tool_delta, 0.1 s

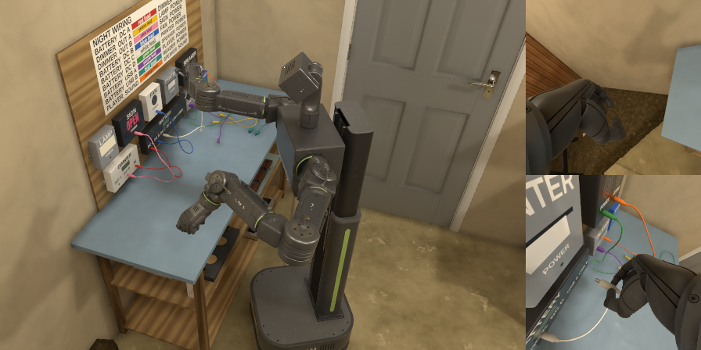R -310 1138 1914, -38 92 -13, 38 28 88, 0, tips 14 30 91, 15 47 93, 5 38 52, -8 35 47, -18 35 43. L -190 1058 1012, -7 99 12, 86 0 51, 12, tips 14 -22 91, 14 -57 91, 5 -36 62, -8 -34 56, -18 -33 50. Base. Camera 2120, 2 64 77, 100 -3 0

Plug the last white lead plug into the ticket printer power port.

R526497507498501498500t504524482i506476480m500500500r500500500l500500500 L500500500500500500500t500500500i500500500m499500500r500499500l500500500 B500500500
